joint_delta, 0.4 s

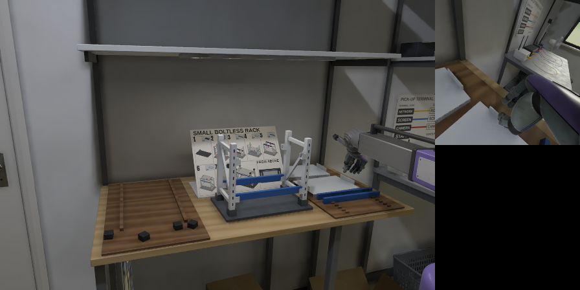R joints 3 88 279 -28 -56 76, 933 -98 81, 31 16 -94, 45 -89 0, 18, tips 15 31 122, 21 64 123, 4 64 123, -12 65 119, -28 67 108. Torso joints 693. Base. Camera -348 678 544, 96 -12 -25, -12 -99 1

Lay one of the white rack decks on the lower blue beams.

R498497496501503498501t500500500r500500500l500500500
